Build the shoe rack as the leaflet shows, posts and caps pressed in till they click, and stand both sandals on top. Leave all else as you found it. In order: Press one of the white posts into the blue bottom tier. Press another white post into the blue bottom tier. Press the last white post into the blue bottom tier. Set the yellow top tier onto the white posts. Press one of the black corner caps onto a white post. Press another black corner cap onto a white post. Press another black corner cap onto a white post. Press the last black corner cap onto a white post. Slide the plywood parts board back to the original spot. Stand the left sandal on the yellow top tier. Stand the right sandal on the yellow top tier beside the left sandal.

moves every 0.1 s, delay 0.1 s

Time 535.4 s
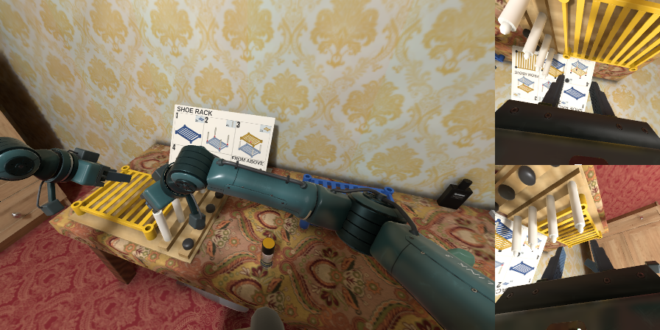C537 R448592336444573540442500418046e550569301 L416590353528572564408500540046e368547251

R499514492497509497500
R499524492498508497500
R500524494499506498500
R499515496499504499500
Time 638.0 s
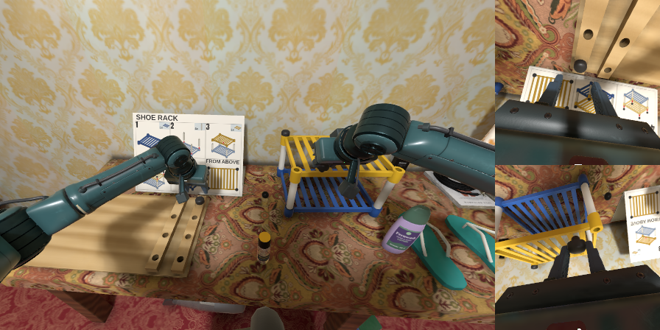C537 R556578353501577564400500501030e618551277 L460617368504593537401500511052e404574295

R558499512500511500500e517495478
R558500512500510500500e515495479
R559501512500511500500
R558500512500511500500
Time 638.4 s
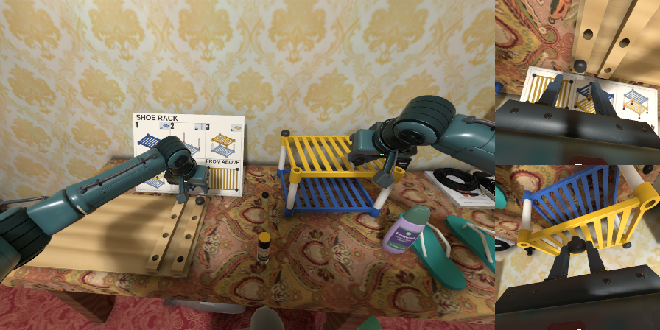C537 R581578358510577563401499517030e625550268 L460617367504593537401500511052e404574295

R557500512500511499500
R554500511500510499500
R547500510500509500500
R535500507500507500500
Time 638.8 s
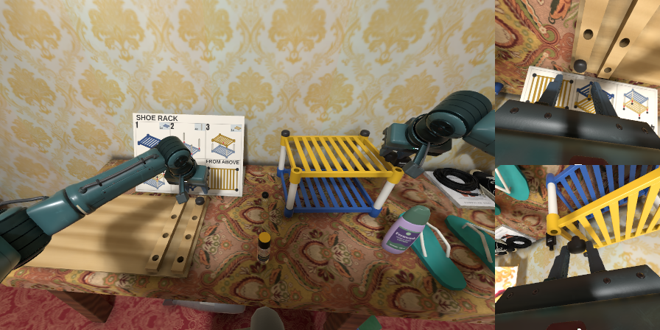C537 R604578363520577560405500532030e627550264 L460617368504593537401500511052e404574295

R522500504500504500500
R511499502
R504500501501501500500
hold
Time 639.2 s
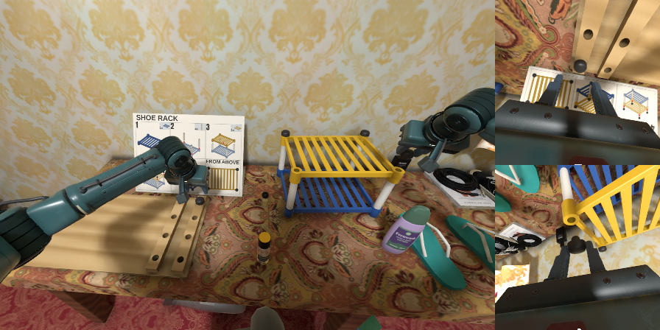C537 R612578364523577559407500536030e627550264 L460617368504593537401500511052e404574295

R499500500
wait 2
R499500500 L501500500
hold
R499500499
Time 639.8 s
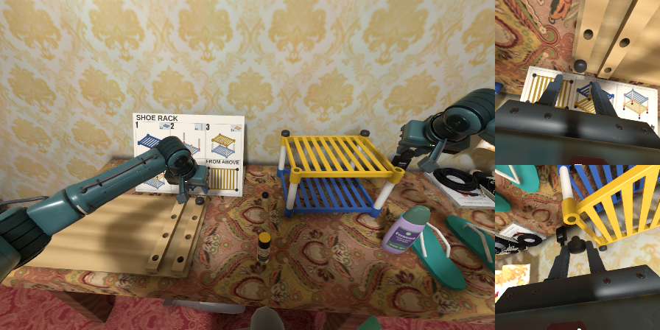C537 R612578364523577560407499537030e627550264 L460617367504593537401500511052e404574295

hold
hold
hold
L499506502
L499513505
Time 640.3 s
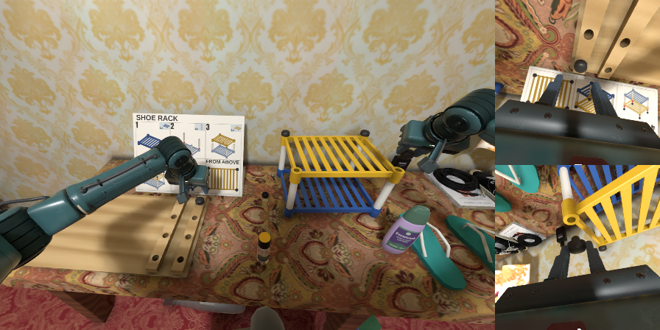C537 R612578364523577560407499537030e627550264 L460617368504593537401500511052e404574295

L498521507500501500500
L498525509
L498526509
L500524507
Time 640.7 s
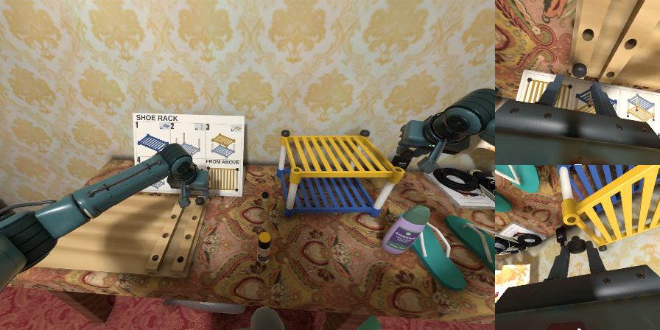C537 R612578364523577560407500537030e627550264 L459626371504593537401500512052e407578295

L501519505
L500514504
L500508503
hold
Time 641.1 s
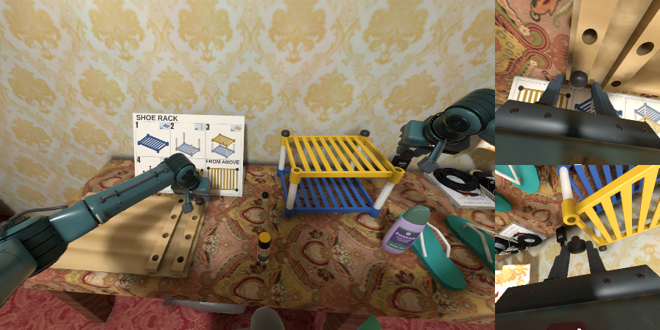C537 R612578364523577560407499537030e627550264 L459633373504593537401500512052e409580295

hold
L500500500500500500460
L500500500500500500460
L500500500500500500460
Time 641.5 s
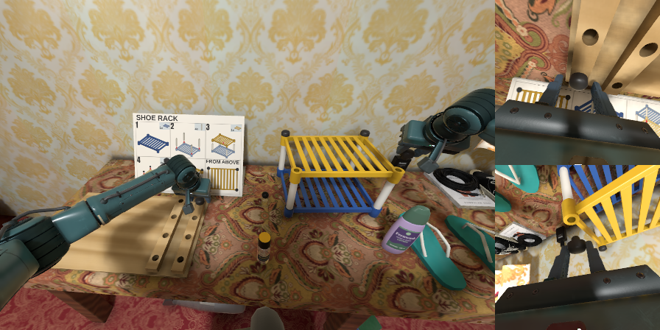C537 R612578364523577560407499537030e627550264 L459634373504593537401500512043e409580295

L500500500500500500461
hold
hold
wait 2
R500504501 L500494500
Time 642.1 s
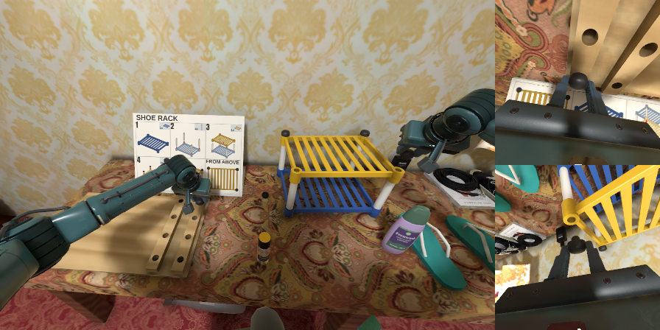C537 R612578364523577560407499537030e627550264 L459634373504593537401500512032e409580295

R500509501500500499500 L501486499
R500512500 L502471500
R499511499 L508460500500501499500
R500507500e501497499 L521456499501504499500
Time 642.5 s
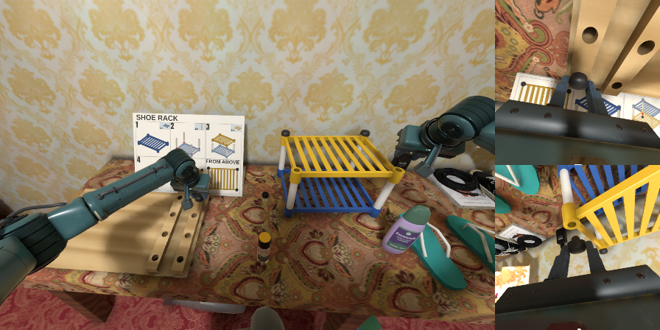C537 R612582364524577560407500537030e627551263 L460625373504593537401500512032e408577296

R500503500e501497500 L535459497500508500500e512484515
L543461496500510500500
L545462496500510500500
L546462495501510499500
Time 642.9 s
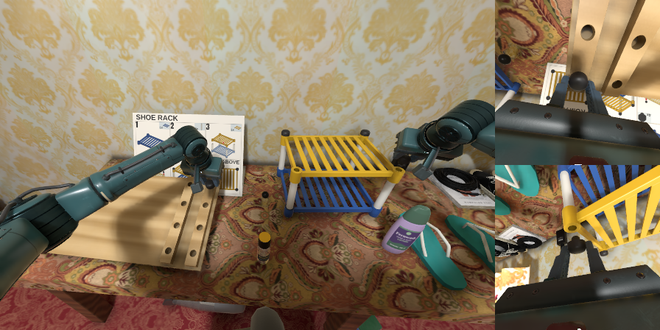C537 R612583364524577560407500537030e627550263 L476609371508593536403500523031e415571303

L545464495500509500500
L543466495500509500500
L544467495500509500500
L544467495500509500500
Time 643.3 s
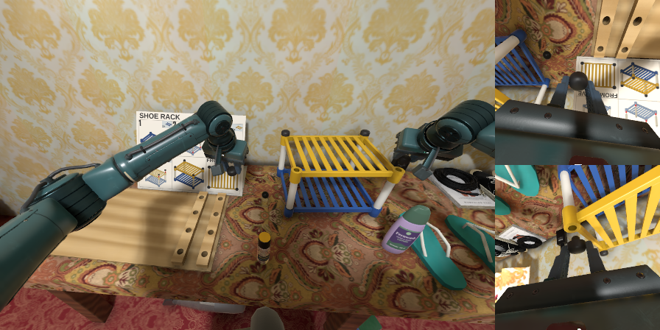C537 R612583364524577560407500537030e627550263 L494594369513593535406500535030e428565309

L544467495500509500500
L545468494500509500500
L546471494500509499500e537478507
L549480494500509499500e538480504
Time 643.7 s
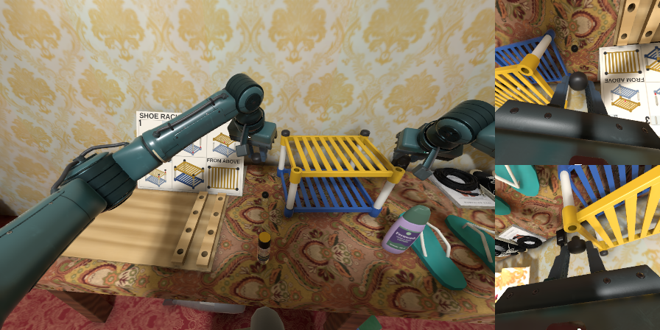C537 R612583364524577560407500537030e627550263 L513581367518593533412500547030e443556313

L551491494500509500500
L549503494501508500500
L542508495501507500500
L530510496500505499500
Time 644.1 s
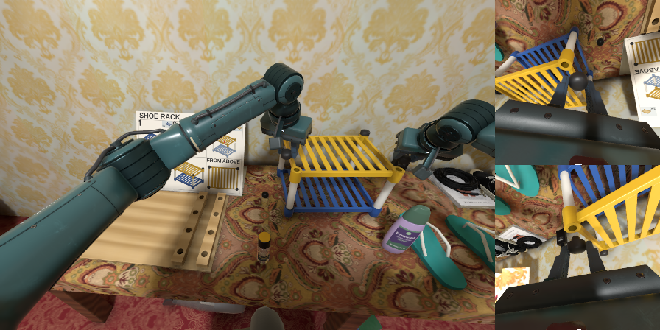C537 R612582364524577560407500537030e627550263 L533580364521593531418500557030e459552313

L519506498500503499500
R500500500 L508503499
hold
L500500500
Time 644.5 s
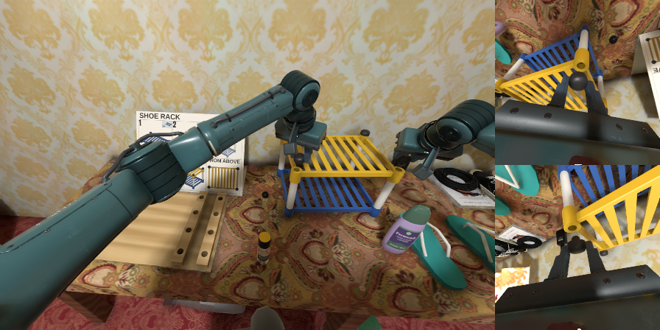C537 R612583364524577560407500537030e627550263 L538582364523593530420501560030e463552312

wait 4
R501500500
hold
hold
hold
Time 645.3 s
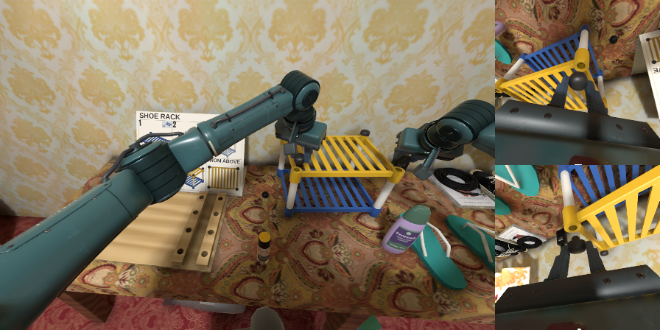C537 R612583364524577560407500537030e627550263 L538582364523593530420501560030e463552312

R500505499 L499505501
R500509498 L498511501
R501512499 L498514501
R501512499 L499513501
R500511500 L500512501
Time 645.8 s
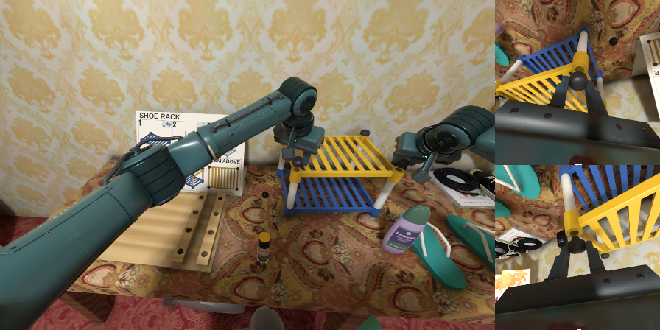C537 R612586364524577560407500537030e628552262 L538586364523593530420501560030e462555311

R500509500 L500511500
R500505500
L499506500
hold
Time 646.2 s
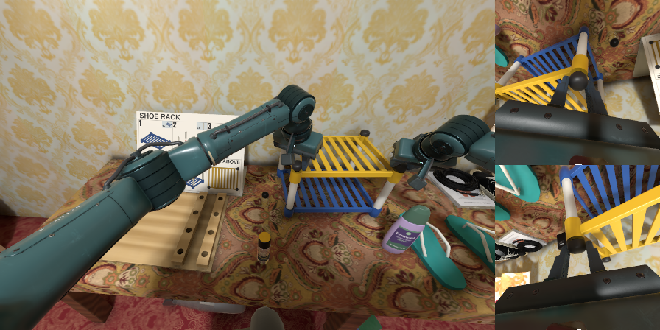C537 R612589364524576560407500537030e628552262 L538588364524592531420501560030e462556312

hold
L499502500
L500498500
L500491500
L501483500
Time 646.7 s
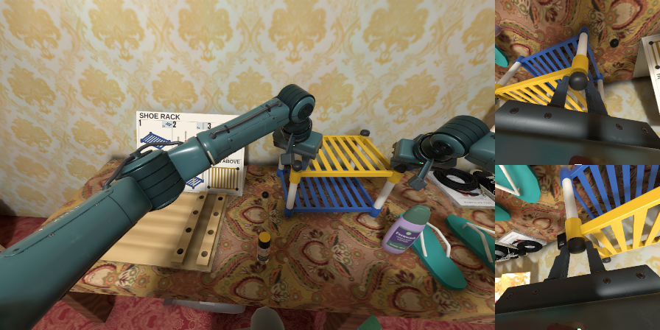C537 R612589364524577560407500537030e628552262 L538587364523593530420501560030e462555311

L502483499
L502489499
hold
hold
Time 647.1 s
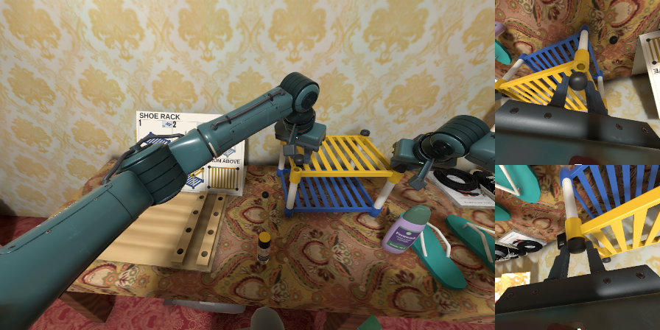C537 R612589364524577560407500537030e628552262 L538582364523593530420501560030e463553312

hold
L501500500499501501500
L501500501497501503500
L502501502493500506500
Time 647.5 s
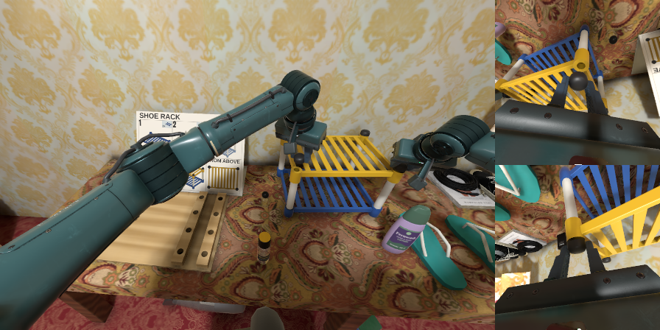C537 R612589364524577560407500537030e628552262 L538582364522594528420500560030e465552311

L502501503490500508500
L502501503489500509500
L501500502491500508500
L500500500495500505500
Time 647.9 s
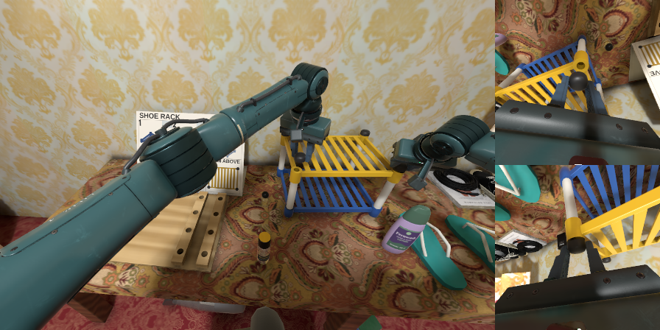C537 R612589364524577560407500537030e628552262 L539582365511599514420500560030e482541305

L499499501e514486491
Le501493499
R500500500
hold
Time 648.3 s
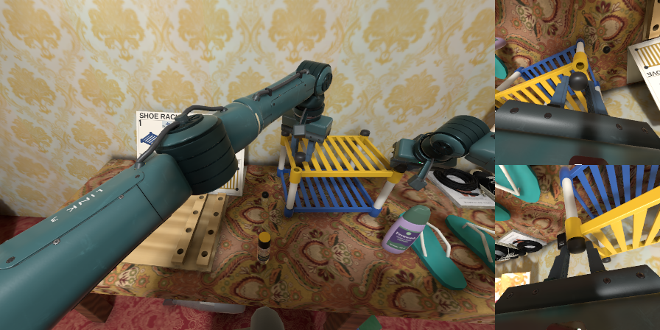C537 R612590364524577560407500537030e628552262 L539582365509599512420499561030e485538303

hold
L499504499500500499500
L497508497501500498500
L495512496502500498500e469516517
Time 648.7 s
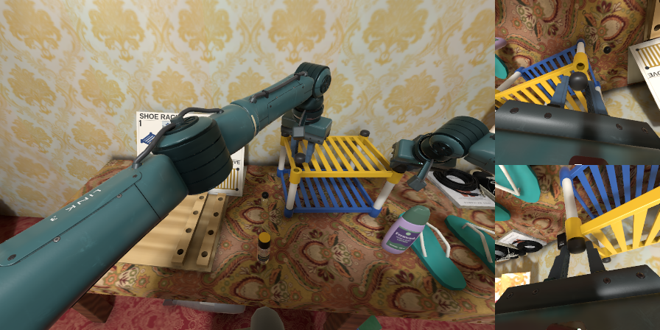C537 R612590364524577560407500537030e628552262 L539584365510599513420500560030e480541306

L495511495e475511512
hold
L499502498
hold
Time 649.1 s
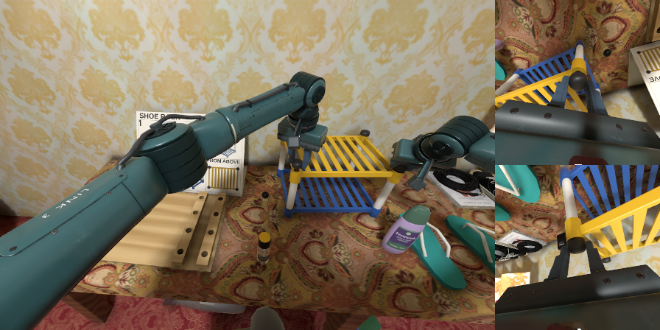C537 R612590364524577560407500537030e628552262 L537587363511598514420500560030e474543309

L500500500
hold
L501500501499500501500
L501502502498499502500
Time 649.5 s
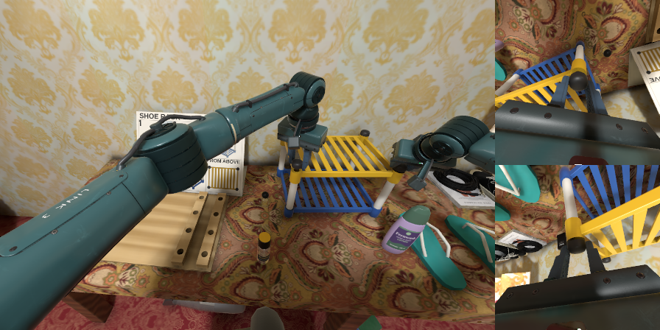C537 R612590364524577560407500537030e628552262 L537587364510599514420500560030e475543308

L501504501497499502500
L500505501498500502500
L500506500
L500507500
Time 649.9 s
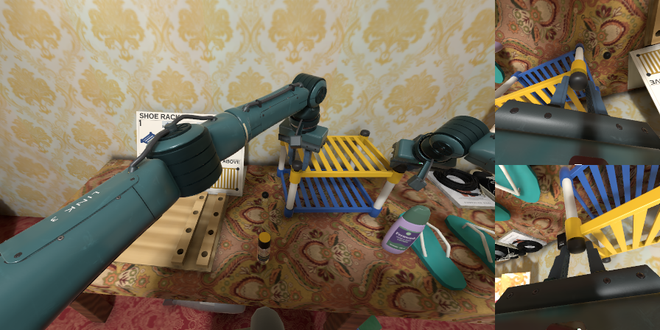C537 R612590364524577560407500537030e628552262 L538589364508599511420500560030e480542306

hold
hold
hold
R500503500 L500503500
R500506500 L500506500
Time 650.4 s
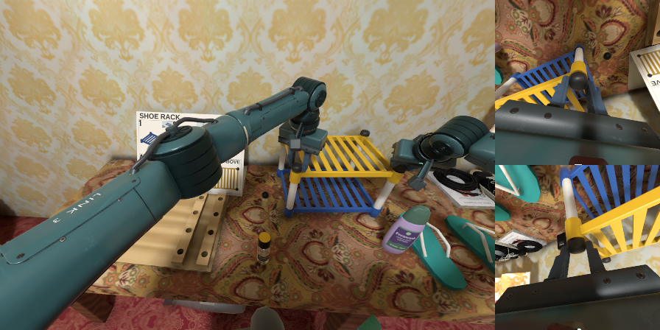C537 R612590364524577560407500537030e628553262 L538590364508599511420500560030e480543306

R500508500 L500508500
R500509500 L500508500
R500512500 L500511501
R500514500 L500513501
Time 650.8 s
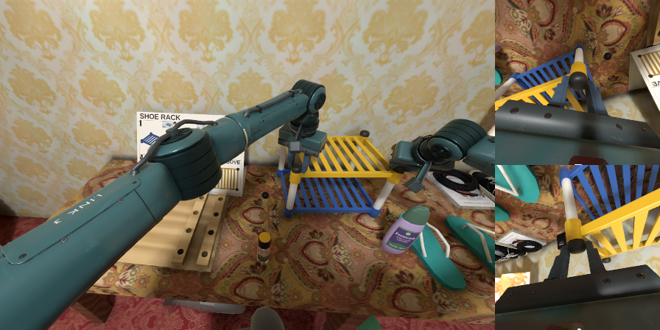C537 R612591364524576561407500537030e628553262 L538591364508599512420500560030e480544307

hold
hold
R500515500 L500515501
R500517500 L500516501
hold
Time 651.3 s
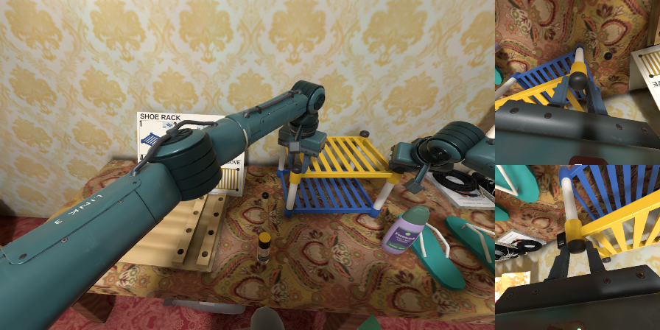C537 R612591365525575562407500537030e628554263 L538591365509599512420500560030e480544307

hold
R500519500 L500518501
R500520500 L500520501
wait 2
R500522500
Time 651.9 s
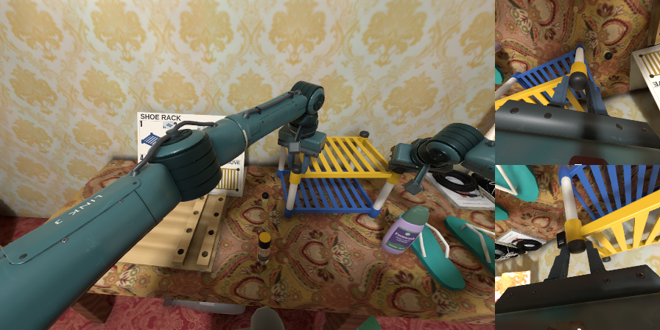C537 R613591365525574562407500537030e628554263 L538591365509599512420500560030e480544307

R500524500
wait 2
R500526500 L500522501
R500527500 L500523501
hold
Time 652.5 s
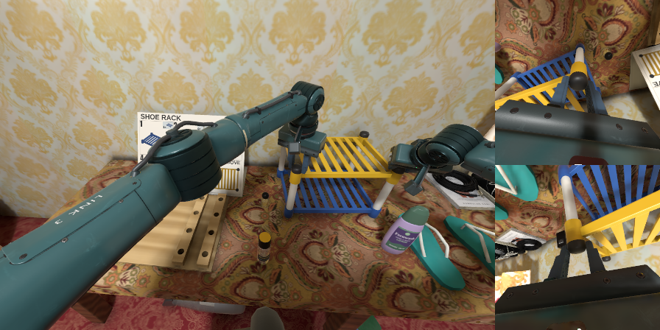C537 R613591365525573563407500537030e629554263 L538591365510599512420501560030e480545308

hold
R500529500
R500531500
hold
hold
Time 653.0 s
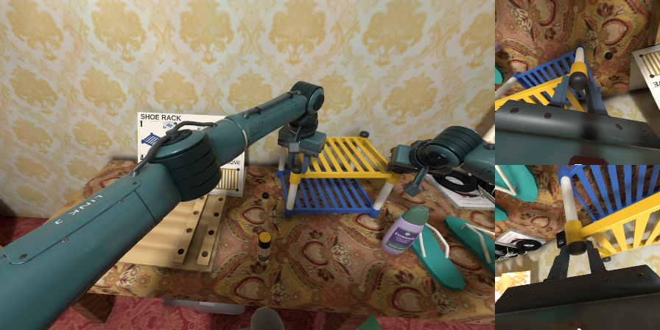C537 R613592365525573563407500537030e629554263 L538591365510599512420501560030e480545308

R500520500 L500515501
R500514500 L500507501
R500509500 L500501501
R500506500 L500496501
